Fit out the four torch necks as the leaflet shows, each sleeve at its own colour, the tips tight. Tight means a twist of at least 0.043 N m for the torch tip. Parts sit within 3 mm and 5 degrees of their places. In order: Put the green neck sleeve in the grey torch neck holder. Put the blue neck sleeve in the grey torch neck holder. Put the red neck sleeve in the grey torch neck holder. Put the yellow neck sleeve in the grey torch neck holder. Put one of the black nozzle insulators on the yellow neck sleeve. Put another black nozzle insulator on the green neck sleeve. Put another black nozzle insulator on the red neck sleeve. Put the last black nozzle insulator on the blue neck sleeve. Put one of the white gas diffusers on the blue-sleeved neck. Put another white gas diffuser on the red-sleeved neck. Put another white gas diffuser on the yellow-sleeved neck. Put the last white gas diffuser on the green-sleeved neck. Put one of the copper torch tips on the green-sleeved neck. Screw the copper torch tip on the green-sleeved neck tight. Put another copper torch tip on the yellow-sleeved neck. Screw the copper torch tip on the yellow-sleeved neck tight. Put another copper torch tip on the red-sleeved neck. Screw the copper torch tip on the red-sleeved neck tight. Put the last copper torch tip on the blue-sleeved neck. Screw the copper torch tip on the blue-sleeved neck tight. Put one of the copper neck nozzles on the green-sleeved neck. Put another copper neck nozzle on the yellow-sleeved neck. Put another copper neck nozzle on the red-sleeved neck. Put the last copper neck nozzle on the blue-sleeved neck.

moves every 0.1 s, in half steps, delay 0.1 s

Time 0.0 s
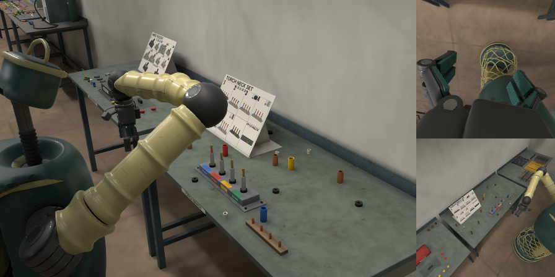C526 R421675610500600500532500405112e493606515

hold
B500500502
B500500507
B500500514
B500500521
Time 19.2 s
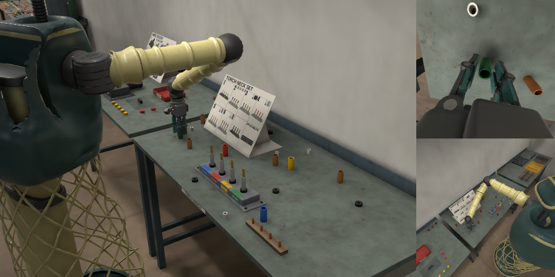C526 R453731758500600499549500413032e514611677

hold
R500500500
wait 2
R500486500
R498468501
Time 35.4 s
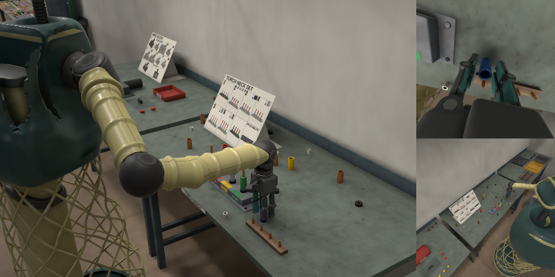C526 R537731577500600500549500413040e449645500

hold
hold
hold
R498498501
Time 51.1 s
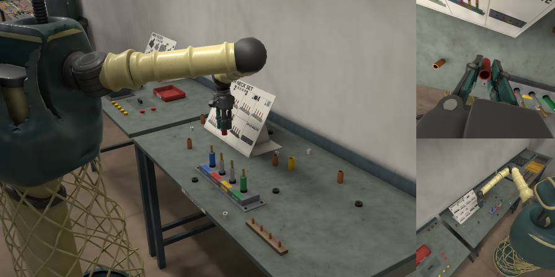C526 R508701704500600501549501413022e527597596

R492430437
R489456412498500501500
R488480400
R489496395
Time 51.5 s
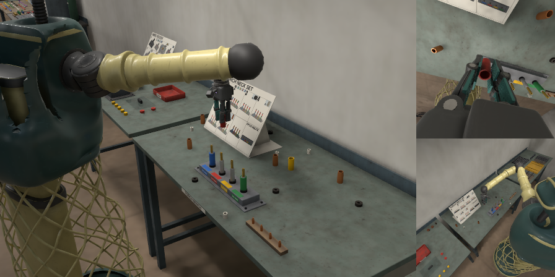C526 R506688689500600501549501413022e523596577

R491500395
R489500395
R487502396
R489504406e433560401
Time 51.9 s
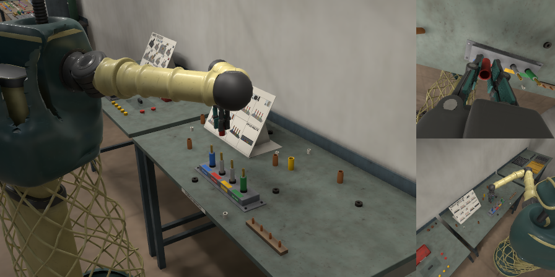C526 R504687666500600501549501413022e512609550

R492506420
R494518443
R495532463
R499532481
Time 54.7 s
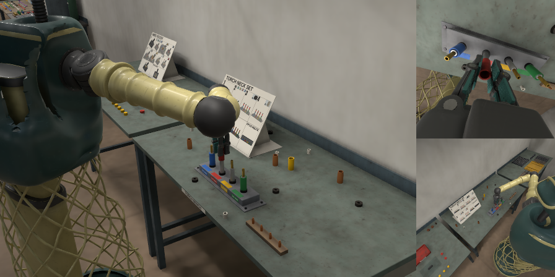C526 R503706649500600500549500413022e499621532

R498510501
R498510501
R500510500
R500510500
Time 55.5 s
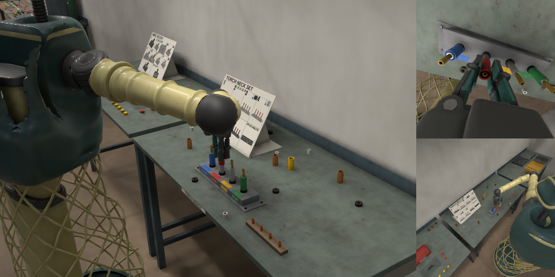C526 R503711649500600500549500413022e500620533

R498508501
R498508501
R498510501
R499510503
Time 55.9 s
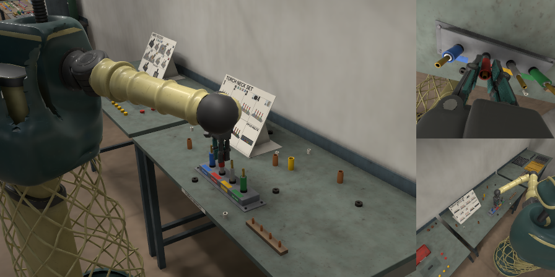C526 R503713649500600500549500413022e501620534

R499510503
R498512501
R498512501
R498510501
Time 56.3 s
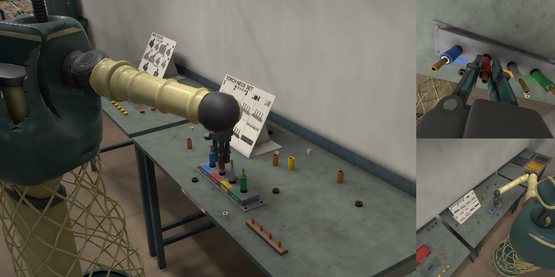C526 R503716649500600500549500413022e502619535

R498508501
R498510501
R498510501
R498506501
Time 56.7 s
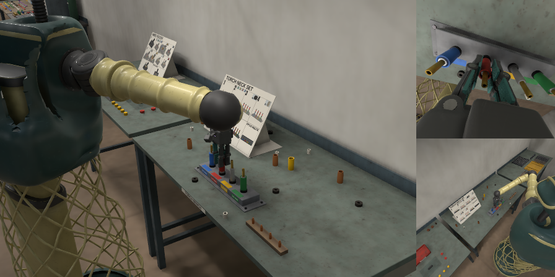C526 R503718649500600500549500413022e503618536

R498504501
hold
R498502501
R498502501
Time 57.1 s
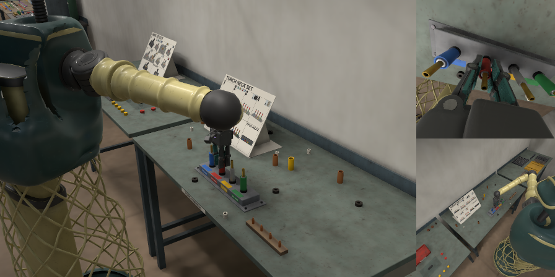C526 R503719649500600500549500413022e503618537

R498502501
R498504501
R498504501
R498498501
hold
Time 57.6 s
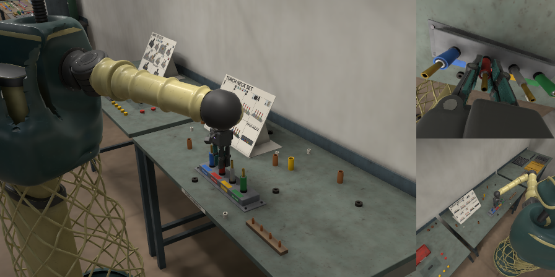C526 R503720649500600500549500413022e503618537

hold
hold
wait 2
R498500501500500500516
hold
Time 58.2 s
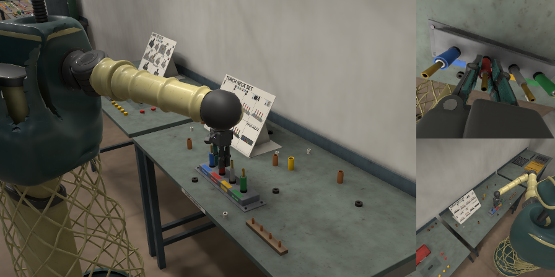C526 R503719649500600500549500413022e503618537

hold
hold
hold
hold
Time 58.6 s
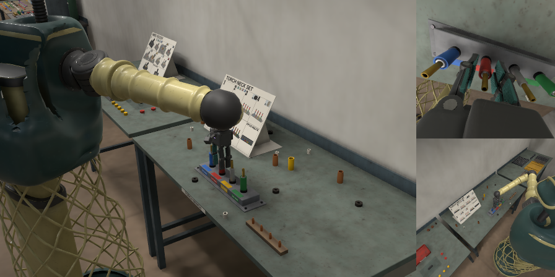C526 R503720649500600500549500413038e503618537

R500484500
R498466501
R498448501
R501432502500500500505
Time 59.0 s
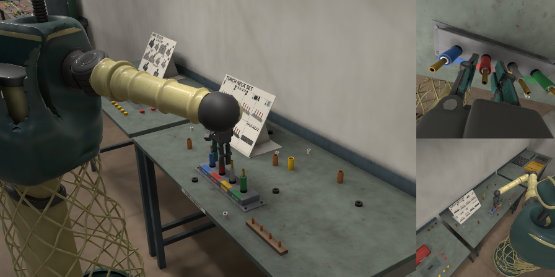C526 R503715649500600500549500413038e502619535

R508416505
R522412509
R557440515498500501497
R587476523
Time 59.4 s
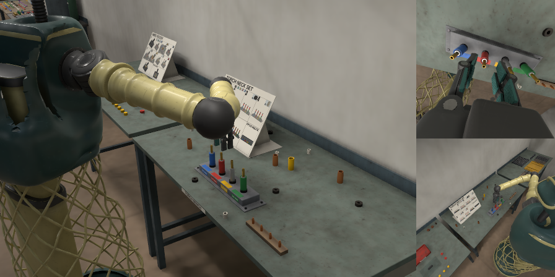C526 R507697650500600500549500413043e498622531

R604496528
R606500527
R603498526
R603498524
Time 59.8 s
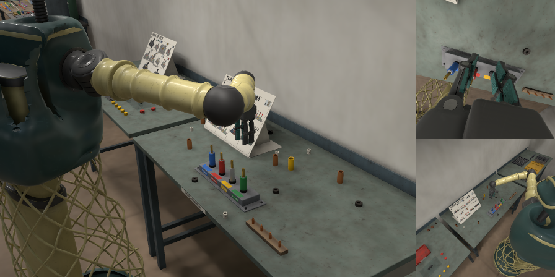C526 R530696656499600499549500413041e505616539

R603498526501500497505
R606498527501500497503
R606502527
R603510524
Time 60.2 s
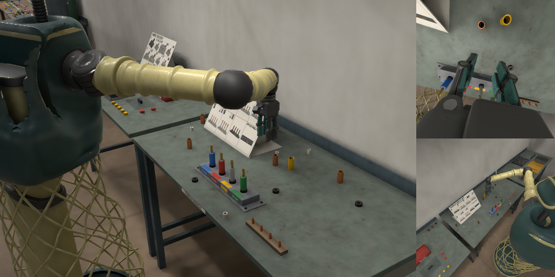C526 R553696662499600500549500413044e512608551

R594532523
R583552523
R559564516499500498505
R535570508
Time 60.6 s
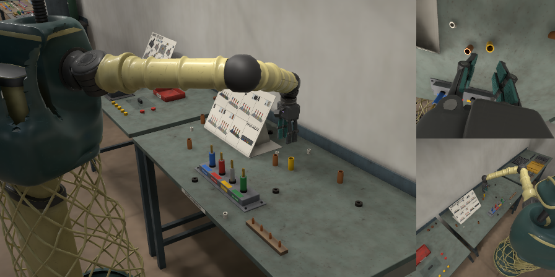C526 R573704667499600500549500413044e520602567

R516564503
R504554500501500497496e507516519
R500540500
R498528501
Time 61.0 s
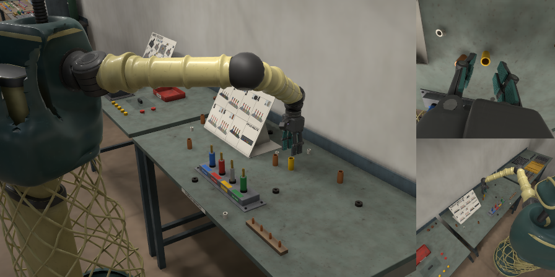C526 R577718667499600499549500413045e523603576

R496512501
R496504500
hold
hold
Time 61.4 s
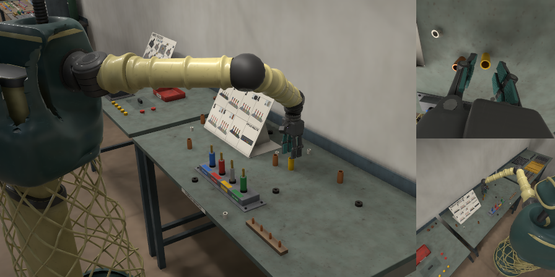C526 R577721667500600500549500413045e523604577

hold
hold
R498506501
R498516501500500500497
R498526501
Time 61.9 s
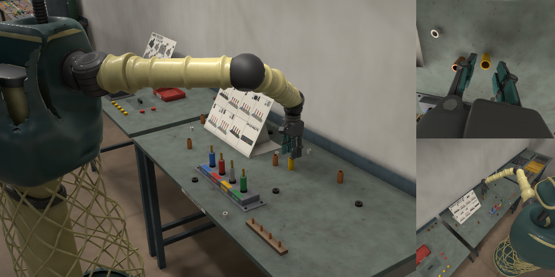C526 R576722667500600500549500413045e524605577

R497532499499500498493
R497530499
R498522501
R498516501
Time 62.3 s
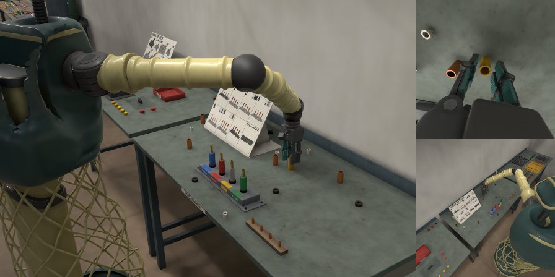C526 R576728667500600499549499413037e524606580

R496512501
hold
R498500501502500499503
hold
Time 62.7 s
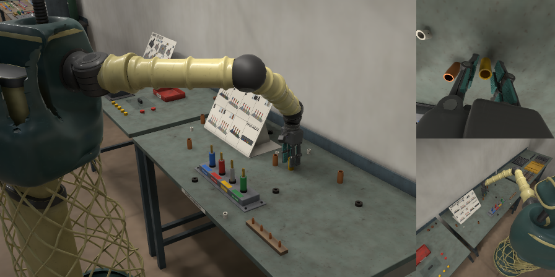C526 R576731667500600499549499413037e525606581

R498498501500500500495
hold
hold
hold
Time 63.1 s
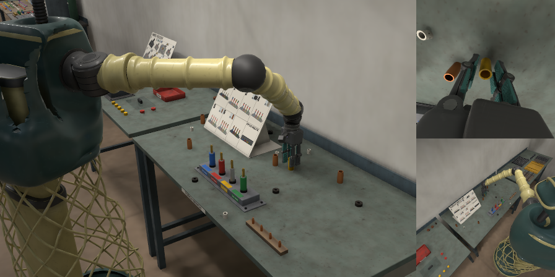C526 R576731667500600500549500413035e525607581

R497498499500500500478
hold
R498498501
hold
hold
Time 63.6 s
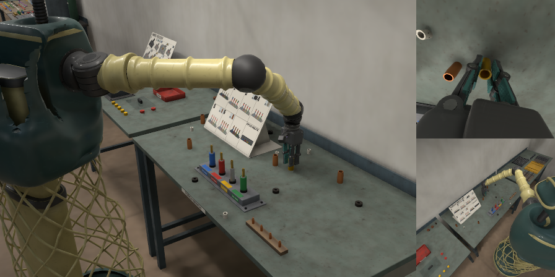C526 R576731667500600500549500413022e525607581

hold
R498484501
R498468501
R498450501
R498436501
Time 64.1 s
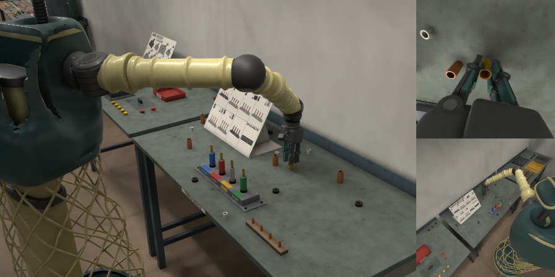C526 R576728667500600500549500413022e524606579

R498418501
R498406501
R496400500
R488402496
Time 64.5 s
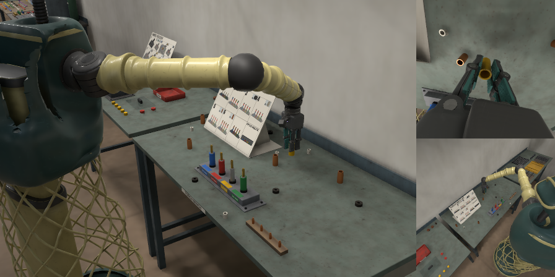C526 R576711667501600500549500413022e522603572

R470410488
R450424476
R431448464
R418472458
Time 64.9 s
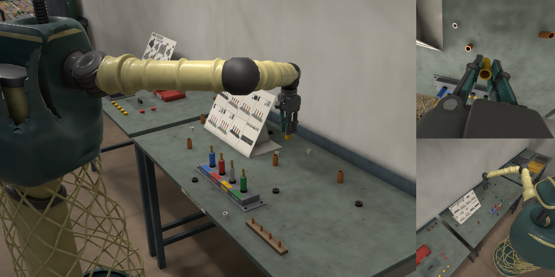C526 R570691664501600500549500413022e517603560

R415490455
R414498453e457546431
R412500454
R412502452
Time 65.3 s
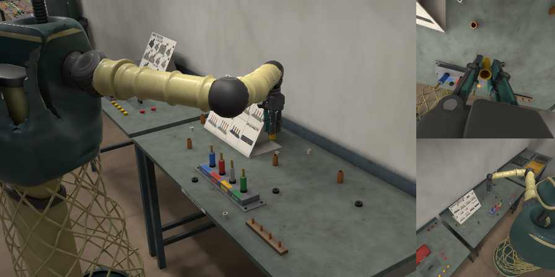C526 R552687654501600500549500413022e508613543

R412504452e447550438
R412502452
R412500452
R413500455
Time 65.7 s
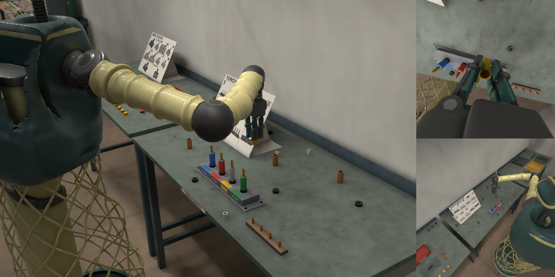C526 R534688643501600500549500413022e495625529

R421504459
R431508464
R450520474
R468530484
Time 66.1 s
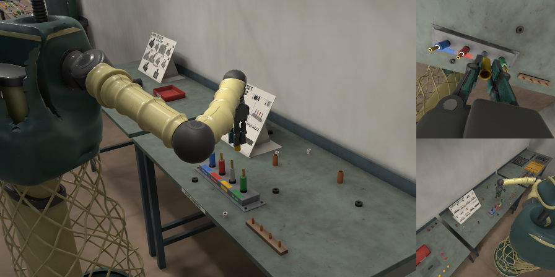C526 R517688634501600500549500413022e483634518

R485532493
R495526498
R497512499
hold
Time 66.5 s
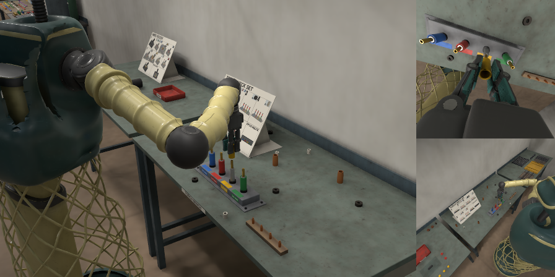C526 R513695631500600500549500413022e480635516

hold
hold
R501500502
R501504502
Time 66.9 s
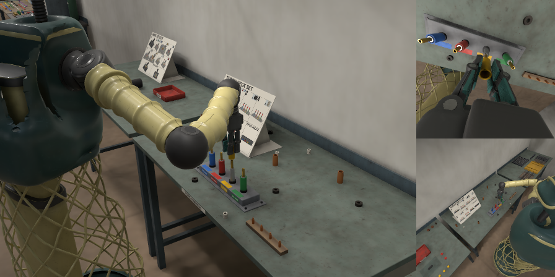C526 R512695631500600500549500413022e479635515

R501508504
R499510503
R498510501
R498508501
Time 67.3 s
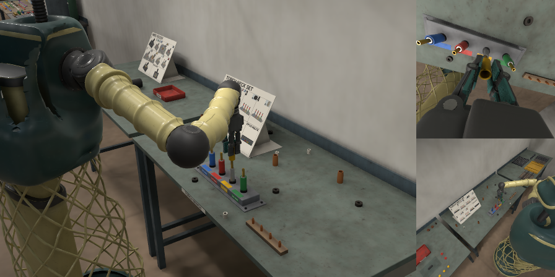C526 R513697631500600500549500413022e480635516

R498508501
R501510502
R501512502
R498510501
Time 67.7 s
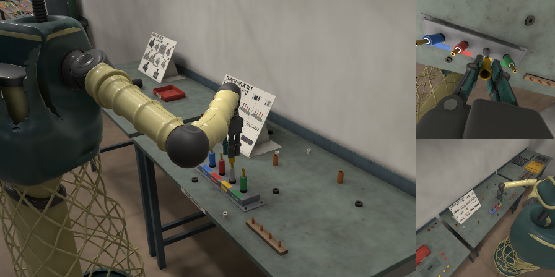C526 R513699632500600500549500413022e480635516

R498508501
R498510501
R498510501
R498510501
